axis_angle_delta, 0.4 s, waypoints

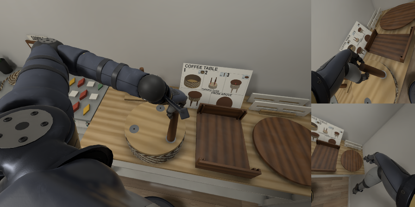R 442 -302 1451, 0 0 -100, 100 0 0, 96, tips 15 -12 123, 21 106 124, 4 106 125, -13 107 122, -28 104 102. L 418 184 1168, -1 0 -100, -98 18 1, 19, tips 15 -23 124, 15 -71 125, 6 -43 74, -10 -40 66, -22 -39 59. Base. Head 37 52. Camera 110 46 1643, 49 37 -78, 60 -80 0

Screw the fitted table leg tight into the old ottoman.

right position: 0.1 -0.1 0.0; thumb: 0.0 0.0 0.0
left position: 0.0 -0.2 0.1; rotation: 0.06 -0.09 -0.99 4.8; gripper: 0.0; thumb: 0.0 -0.9 -0.1; index: 0.0 1.0 -0.1; middle: 0.0 0.0 0.0; ring: 0.0 0.0 0.0; little: 0.0 0.0 0.0
base: 0.0 0.0 0.0
head: -0.1 0.0
